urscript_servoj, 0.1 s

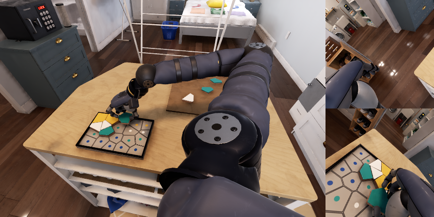R joints 69 96 -79 129 75 -46 18, 417 -353 46, 0 0 -100, 94 35 0, 28, tips 17 18 107, 16 77 108, 6 45 63, -10 42 56, -22 42 51. L joints 94 12 -69 82 56 -97 63, 610 -8 232, 1 0 -100, -100 0 -1, 96, tips 15 12 123, 21 -106 124, 4 -106 125, -13 -107 122, -28 -104 102. Torso joints 635. Base. Head -61 44. Camera 90 -72 496, 35 -63 -70, -88 -48 0
servoj([1.2089, 1.6708, -1.3753, 2.2461, 1.3077, -0.7999, 0.3135]) # right
rq_move(180) # right
set_thumb([0.017, 0.018, 0.107]) # right
set_index([0.016, 0.077, 0.108]) # right
set_middle([0.006, 0.045, 0.063]) # right
set_ring([-0.010, 0.042, 0.056]) # right
set_little([-0.022, 0.042, 0.051]) # right
servoj([1.6426, 0.2013, -1.2106, 1.4378, 0.9722, -1.6958, 1.0948]) # left
rq_move(0) # left
set_thumb([0.015, 0.012, 0.123]) # left
set_index([0.021, -0.106, 0.124]) # left
set_middle([0.004, -0.106, 0.125]) # left
set_ring([-0.013, -0.107, 0.122]) # left
set_little([-0.028, -0.104, 0.102]) # left
set_torso([0.635])
set_base([0.000, 0.000, 0.0000])
set_head([-1.0671, 0.7722])

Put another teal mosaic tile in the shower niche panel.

servoj([1.2007, 1.5961, -1.3642, 2.2708, 1.2132, -0.8391, 0.4448]) # right
rq_move(220) # right
set_thumb([0.016, 0.026, 0.105]) # right
set_index([0.017, 0.067, 0.106]) # right
set_middle([0.006, 0.045, 0.062]) # right
set_ring([-0.010, 0.043, 0.056]) # right
set_little([-0.022, 0.042, 0.052]) # right
servoj([1.6428, 0.2016, -1.2102, 1.4401, 0.9725, -1.6968, 1.0963]) # left
set_base([0.000, 0.000, 0.0004])
set_head([-1.0654, 0.7718])
